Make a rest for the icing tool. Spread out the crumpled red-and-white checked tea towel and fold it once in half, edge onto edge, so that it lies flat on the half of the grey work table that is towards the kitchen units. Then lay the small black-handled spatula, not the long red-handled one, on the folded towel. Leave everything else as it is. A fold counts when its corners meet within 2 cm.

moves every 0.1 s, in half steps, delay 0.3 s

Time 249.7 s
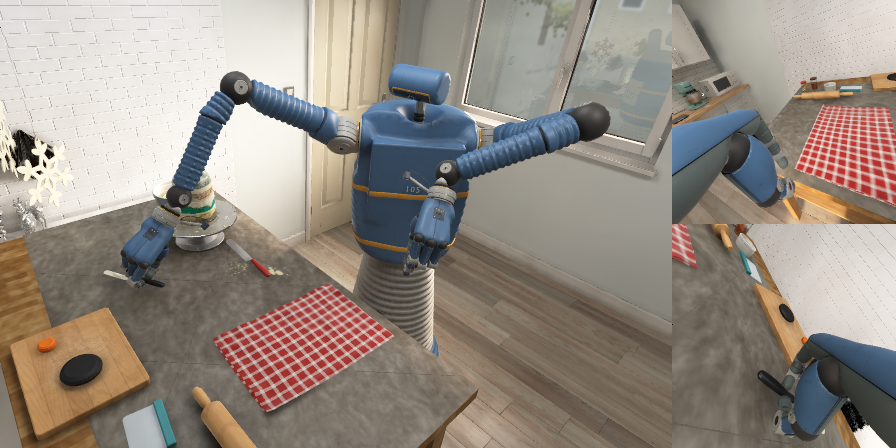C530 R346730534465594504470493405004t530553675i532594678m511572601r481569590e420585620 L564693520474596497511506599010t526450698i529400700m511430620r482435607e686583554

hold
hold
R513492497
R526490495500498500500
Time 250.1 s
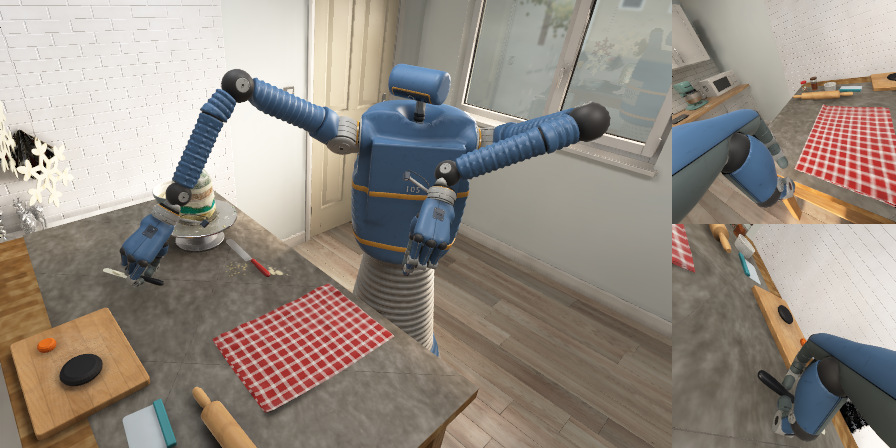C530 R347728533465594505470494405004t529553676i532594679m511572603r482568592e421584619 L564693520474596497511506599010t526450698i529400700m511430620r482435607e686583554

R550484487500496500500
R574480481500494500500
R599474472500492500500e536468468
R617474465500490500500t501504499i501496498m500500499r500500499e542466460
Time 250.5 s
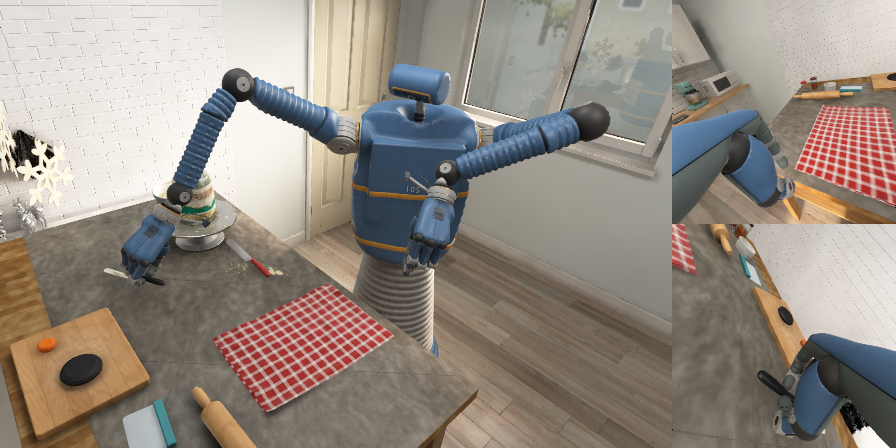C530 R348728532465594504471493405004t529553676i532594679m511572604r482568593e422583618 L564693520474596497511506599010t526450698i529400700m511430620r482435607e686583554

R629478461502488499500i501495498m500500498r500501498
R634484460502488499500t501505498
R640490458502486499500t501506498i501494497m500500498
R642496459500486497500
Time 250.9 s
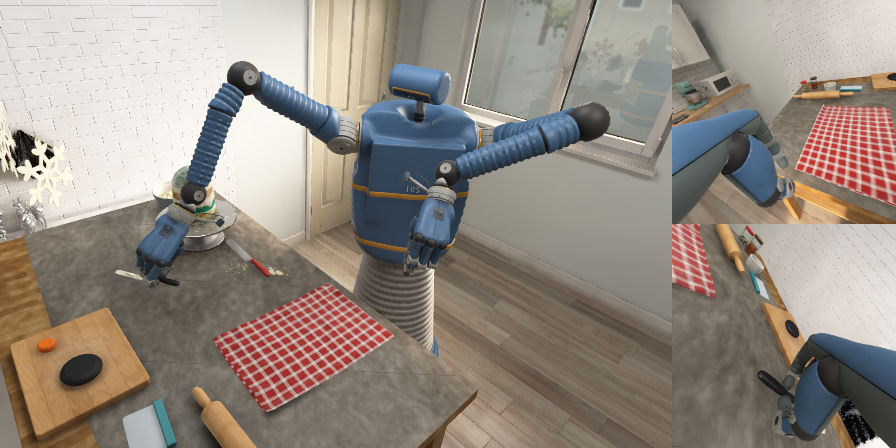C530 R364724528464593502475493404004t529553676i532594678m511572604r482568592e428576615 L564693520474596497511506599010t526450698i529400700m511430620r482435607e686583554

R645500459500486497500t501507498i501493497
R644500458500486497500r500500499
R644500458500486497500
R644500458502486499500
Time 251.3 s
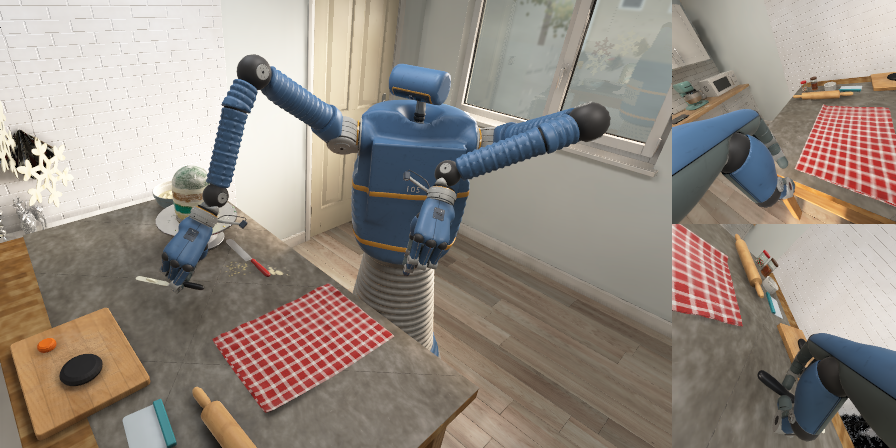C530 R386723521464593500482493402003t530553675i533593678m511572601r482569591e437570607 L564693520474596497511506599010t526450698i529400700m511430620r482435607e686583554

R646500456502486499500
R646500456502484499500e566496442
R644500458500484497500e566500444
R642500459500484497500e565502447
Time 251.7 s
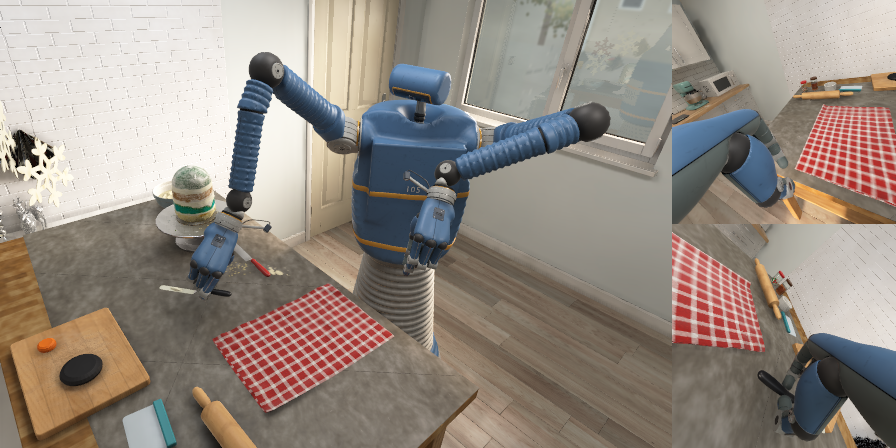C530 R408724513464593497489493401003t530554676i533593678m511572601r482569590e449566597 L564693520474597497511506599010t526450698i529400700m511430620r482435607e686582554

R642500459500486497500e574502446
R644498458500486497500e579504445
R646498456500486497500e583506447
R647500458499486498500
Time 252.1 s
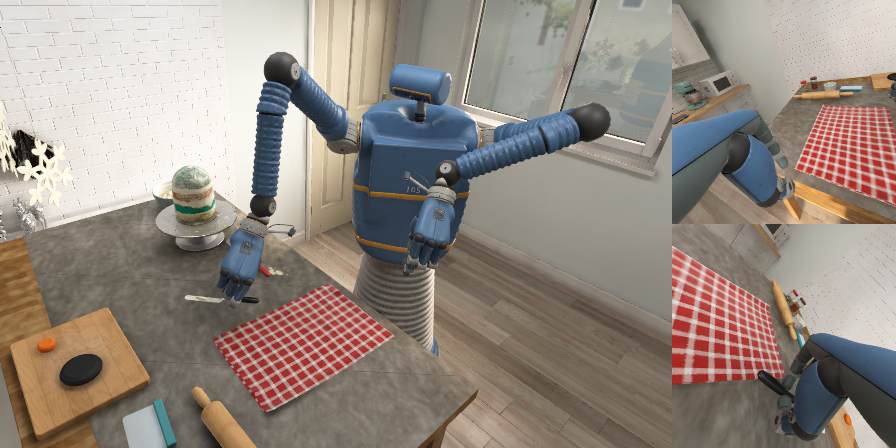C530 R431725506465593495497494400003t530554676i533593678m511572601r482569590e462564588 L564693520474596497511506599010t526450698i529400700m511430620r482435607e686582554

R644500458499486498500
R642500459499486498500
R634504460499486498500
R626506461499488498500
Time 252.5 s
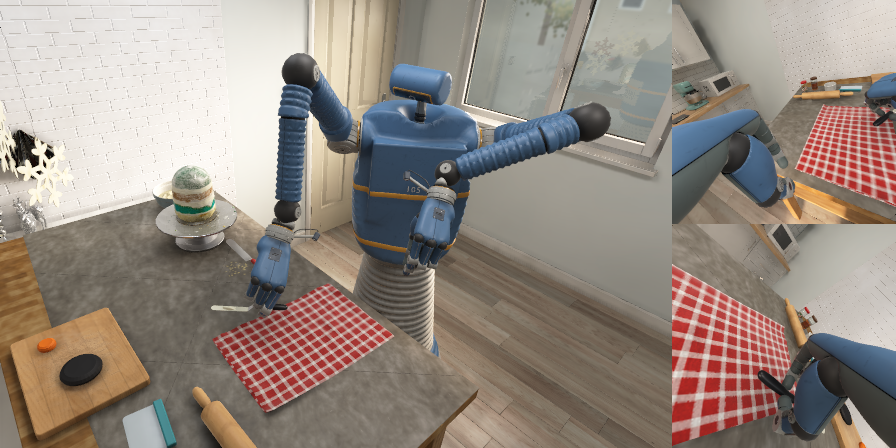C530 R455725499465593493504494400003t530554676i533593678m511572601r482569590e476563580 L564693520474597497511506599010t526450698i529400700m511430620r482435607e685582554

R613514466
R599522472500494497500
R584528478
R573530480
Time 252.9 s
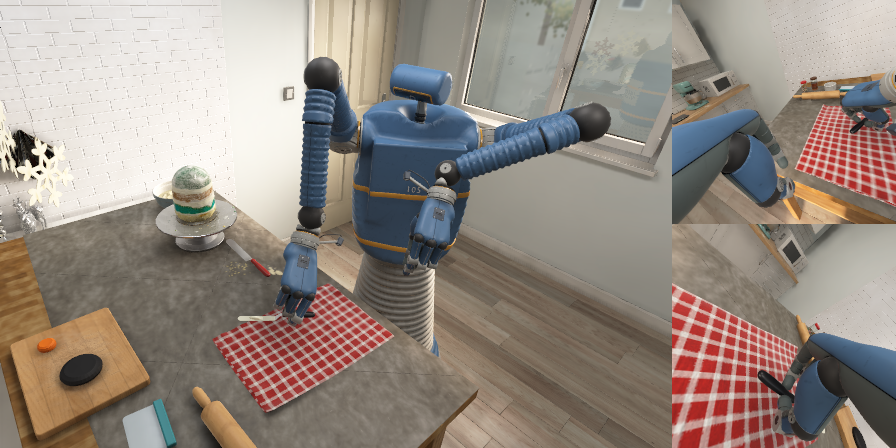C530 R476726492466593490511494401003t530554676i533593678m511572601r482569590e493564574 L564693520474596497511506599010t526450698i529400700m511430620r482435607e685582554

R556532485
R544530489e526542468
R528530496e509540473
R513524497e497536477
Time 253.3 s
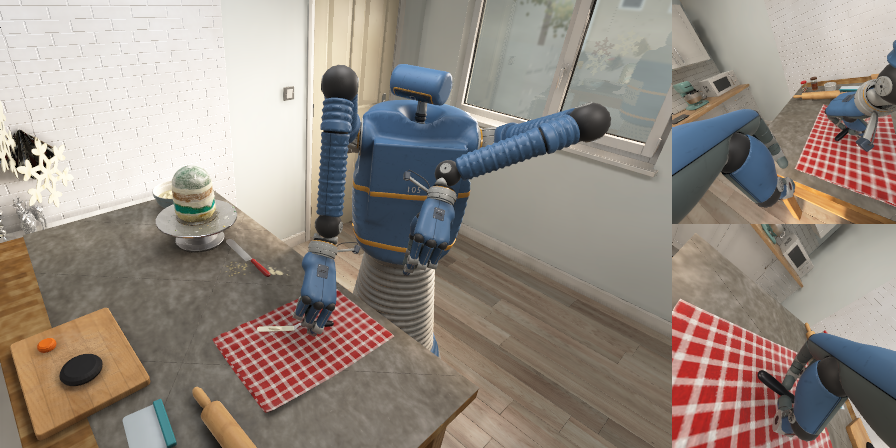C530 R490731488466594490513494401003t530554676i533593678m511572601r482569590e505568569 L564693520474596497511506599010t526450698i529400700m511430620r482435607e685582554

R506520501e493530480
R501512502t500504499i501496499
Rt500501500i500499500
Rt500499500i500501500
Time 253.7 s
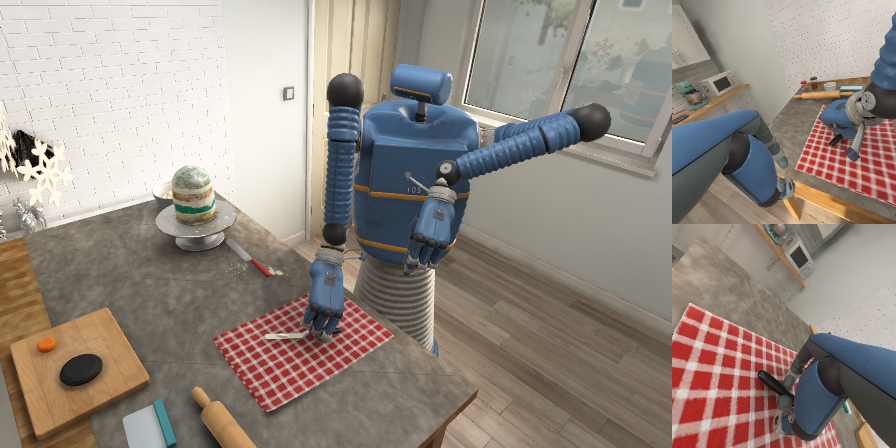C530 R494736486467594490513494401003t530554676i533593678m511572601r482569590e509572565 L564693520474596497511507599010t526450698i529400700m511430620r482435607e685582554

Rt500498500i499502500
Rt500497499i499503499
Rt500496500i499504499
Rt500493500i499508499m500499508r500497507
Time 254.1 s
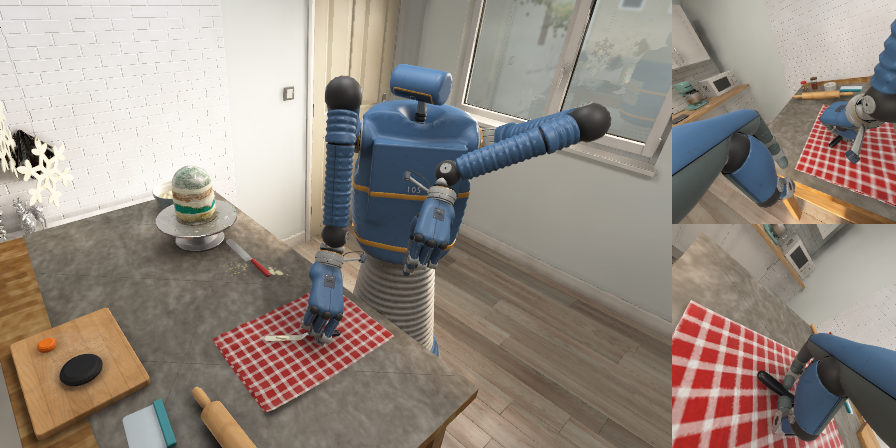C530 R494738486467594490513494401005t529552676i532595679m511572601r482569590e508574564 L564693520474596497511507599010t526450698i529400700m511430620r482435607e685582554

Rt500496500i499507500m500497511r500498508
Rm500499514r500498508
Rm500500510r500499509
Rm500501507r500499508
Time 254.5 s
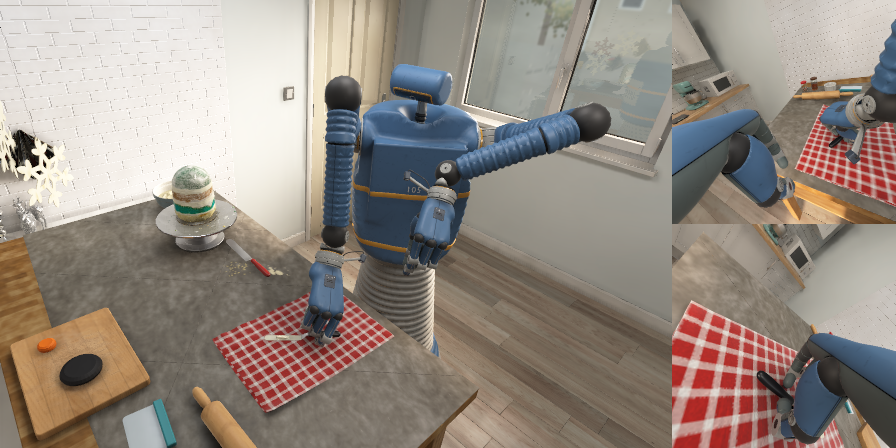C530 R494738486467594490513494401013t529547676i532601678m511571606r482567593e508574564 L564693520474596497511506599010t526450698i529400700m511430620r482435607e685582554

Rr500499506
Rr500499503
hold
Rr500500501
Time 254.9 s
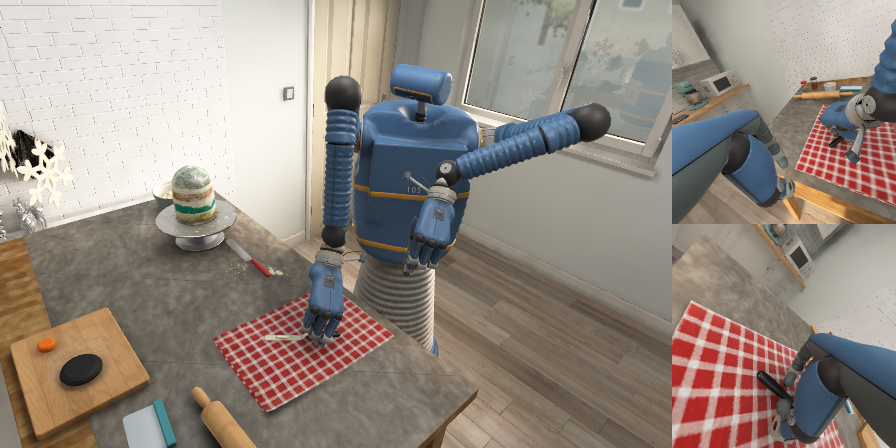C530 R494738486467594490513494401015t529546675i531604678m511570618r482565604e508574564 L564693520474596497511506599010t526450698i529400700m511430620r482435607e685582554

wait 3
R501498502
hold
R498498501
R500498503
hold
hold
R501488502
R501476502
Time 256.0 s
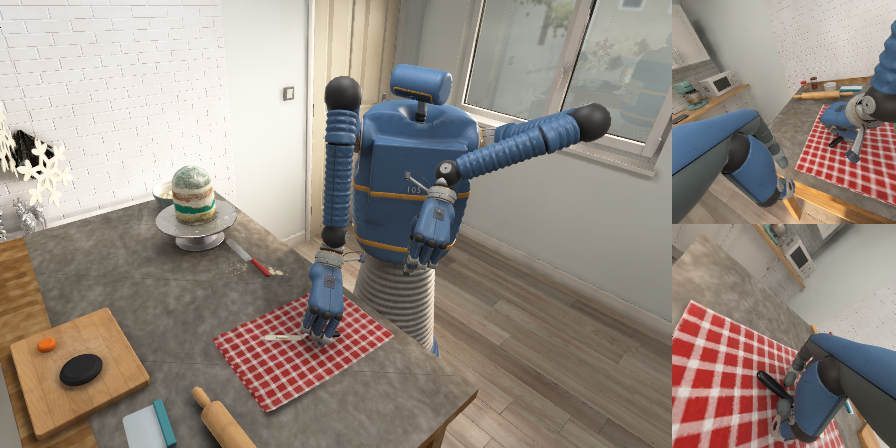C530 R494738486467594490513494401015t529546675i531604678m511570619r482564607e508574564 L564693520474596497511506599010t526450698i529400700m511430620r482435607e685582554

R501456504498500501500
R500438510t500495500i499504500
R495420524t500492501i499508500
R490410540
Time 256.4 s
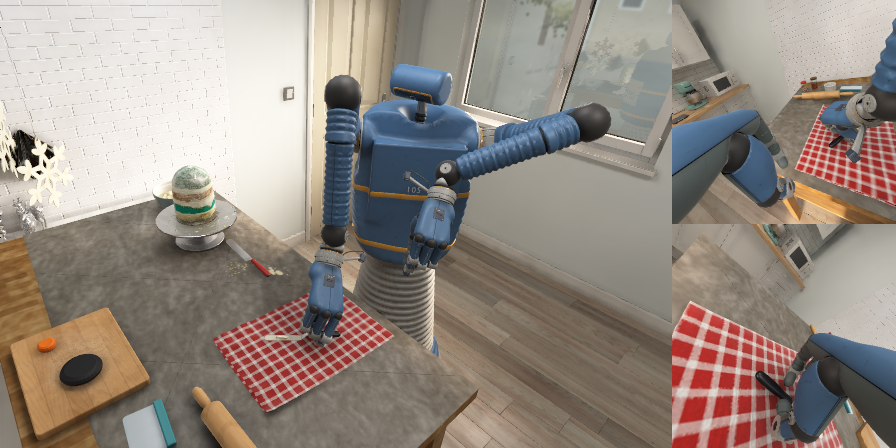C530 R494737486467594490513494401015t529546675i531604678m511570619r482564607e508573564 L564693520474596497511506599010t526450698i529400700m511430620r482435607e685582554

R482404562
R478400577
R474398588
R475396592
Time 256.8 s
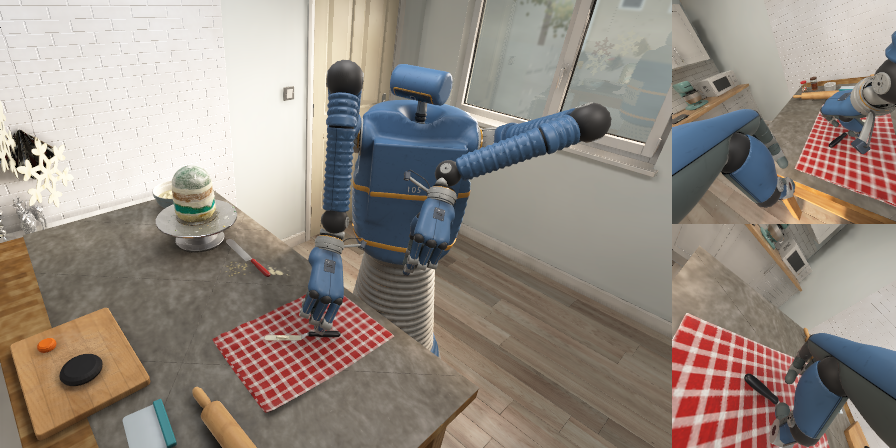C530 R493727489467594489513493401025t529539676i530611678m511570619r482565607e508564571 L564693520474596497511506599010t526450698i529400700m511430620r482435607e685582554

R475400589
R477406585
R481424567
R486444551
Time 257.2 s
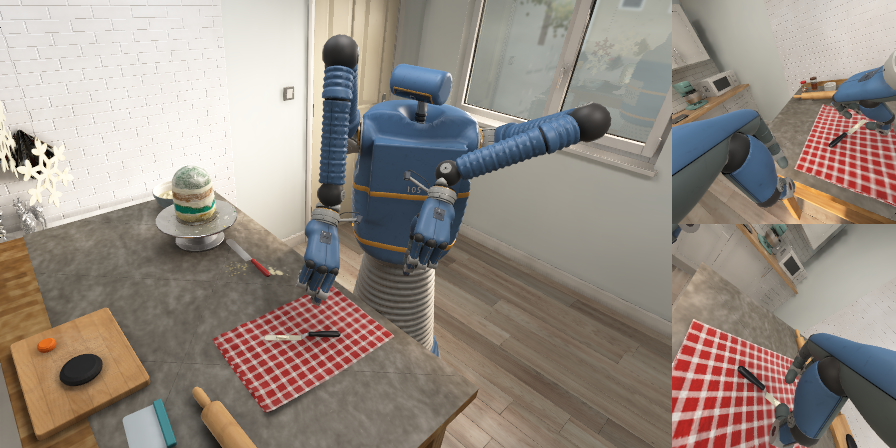C530 R490711501467594488514492401027t529538676i530612678m511570619r482565607e505550586 L564693520474596497511506599010t526450698i529400700m511430620r482435607e685582554

R492468529
hold
hold
R501496502
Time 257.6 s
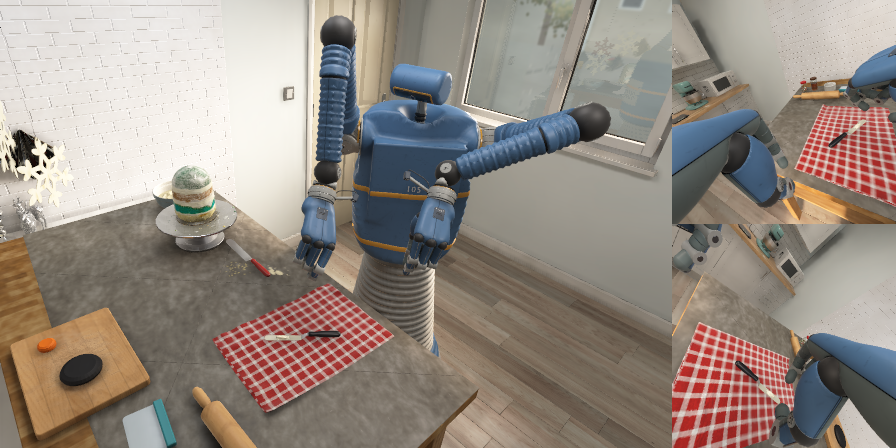C530 R486697514467594488514492401027t529538676i530612678m511570619r482565607e503539602 L564693520474596497511506599010t526450698i529400700m511430620r482435607e685582554

hold
R502494503
hold
hold
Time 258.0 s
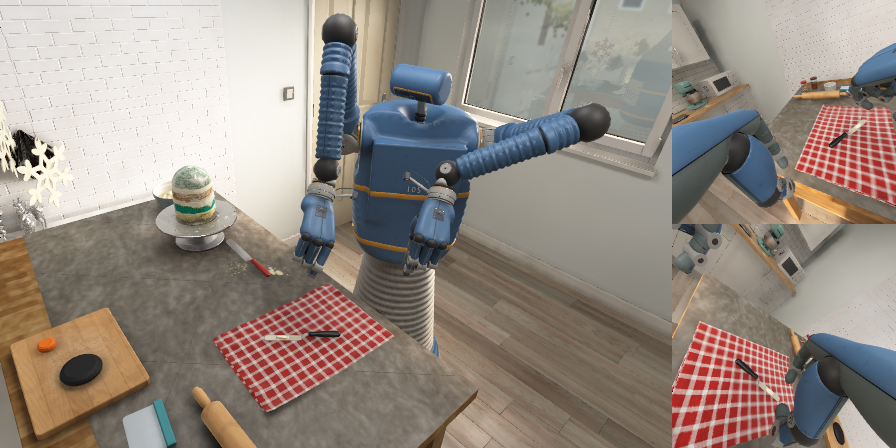C530 R486696515467594489513493401027t529538676i530612678m511570619r482565607e504538604 L564693520474596497511506599010t526450698i529400700m511430620r482435607e685583554

R502496503
Re495506491
hold
hold
hold
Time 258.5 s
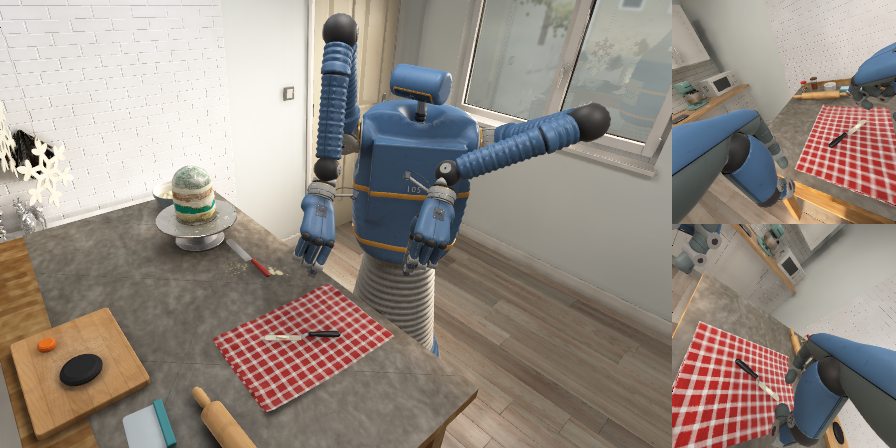C530 R486696515467594489513493401027t529538676i530612678m511570619r482565607e504537604 L564693520474596497511507599010t526450698i529400700m511430620r482435607e685582554

hold
hold
hold
hold
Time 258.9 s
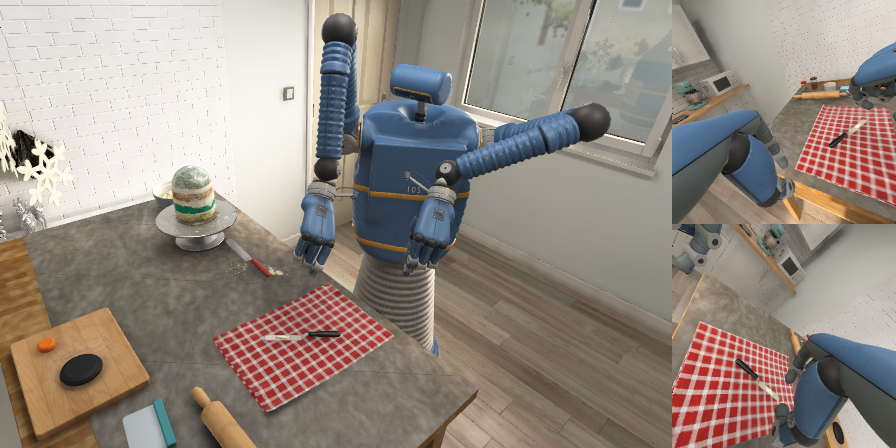C530 R486696515467594489513493401027t529538676i530612678m511570619r482565607e503537605 L564693520474596497511506599010t526450698i529400700m511430620r482435607e685582554

hold
hold
hold
hold
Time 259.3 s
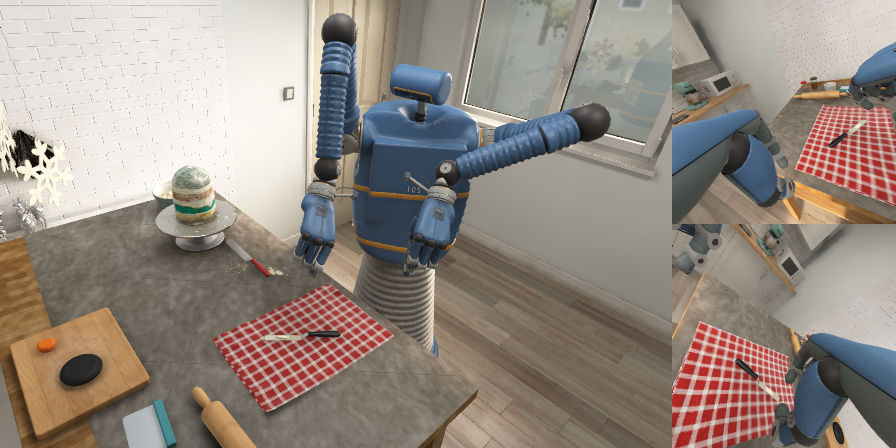C530 R486696515467594489513493401027t529538676i530612678m511570619r482565607e503537605 L564693520474596497511506599010t526450698i529400700m511430620r482435607e685582554

hold
hold
hold
hold
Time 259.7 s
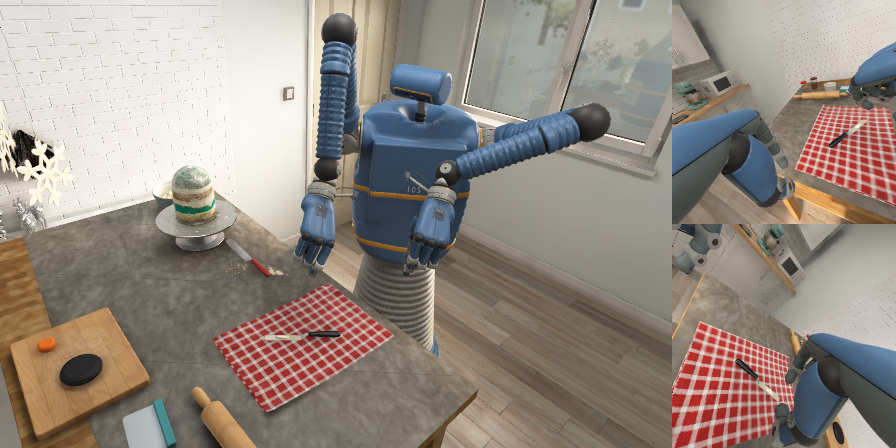C530 R486696515467594489513493401027t529538676i530612678m511570619r482565607e503537605 L564693520474596497511506599010t526450698i529400700m511430620r482435607e685582554

done
